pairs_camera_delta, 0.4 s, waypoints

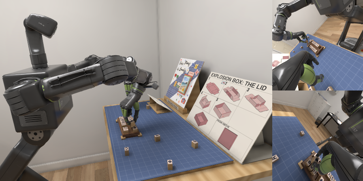R -22 147 895, 7 96 25, -81 21 -55, 9, tips 15 29 124, 15 63 125, 7 44 65, -10 42 58, -22 41 53. L -48 25 1212, 7 97 25, 10 -26 96, 22, tips 15 -21 124, 15 -73 126, 7 -44 74, -10 -41 66, -21 -39 59. Base. Camera 456, -7 -96 -26

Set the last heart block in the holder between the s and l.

R: position x=-38 y=-2 z=+28 rotation rx=+1.7 ry=+22.5 rz=+6.5 grip=-9 thumb thumb_x=+1 thumb_y=+11 thumb_z=-3 index index_x=+2 index_y=-11 index_z=-3 middle middle_x=+0 middle_y=+0 middle_z=+0 ring ring_x=+0 ring_y=+1 ring_z=+0 little little_x=+1 little_y=+0 little_z=+0 | L: position x=-1 y=+0 z=+0 grip=+1 thumb thumb_x=+0 thumb_y=+1 thumb_z=+0 index index_x=+0 index_y=-1 index_z=+0 middle middle_x=+0 middle_y=+0 middle_z=+0 ring ring_x=+0 ring_y=+0 ring_z=-1 little little_x=+0 little_y=+0 little_z=+0 | base forward=+0 left=+0 turn_left=+0.0
